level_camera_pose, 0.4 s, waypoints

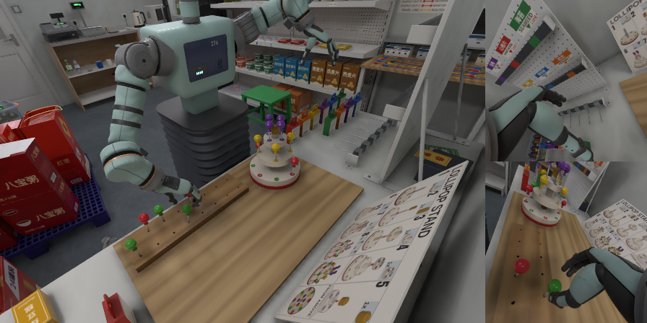R -192 457 436, -9 98 19, 100 8 2, 40, tips 13 13 104, 18 65 105, 3 66 106. L 234 220 804, 0 100 0, -96 0 28, 81, tips 13 10 103, 18 -89 104, 3 -90 105. Base. Camera 577, -4 61 79, 100 7 0
R452614359491598519600508502040t500500500i500500500m500500500 L558555451500600500404500528081t500500500i500500500m500500500 B500500500

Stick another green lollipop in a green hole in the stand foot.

R452618359494598519600506502029t500506500i499495500m501494499
